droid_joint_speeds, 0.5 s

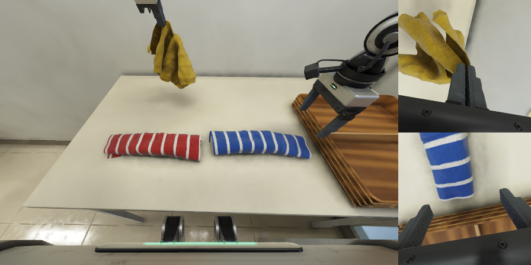R joints 126 71 -123 114 -80 86 -49, 385 -331 122, 1 0 -100, 100 -3 1, 96. L joints 123 23 -106 75 -87 72 -40, 610 110 302, 58 -2 -82, 82 -2 58, 2. Torso joints 333. Base. Head 0 52. Camera 115 0 399, 62 0 -78, 0 -100 0

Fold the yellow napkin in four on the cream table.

[0.00, 0.00, 0.00, 0.00, 0.00, 0.00, 0.00, 0.12, 0.01, 0.00, 0.01, 0.00, 0.01, 0.02, 0.00, 1.00, 0.000, 0.000, 0.000, 0.000, 0.00, 0.00]
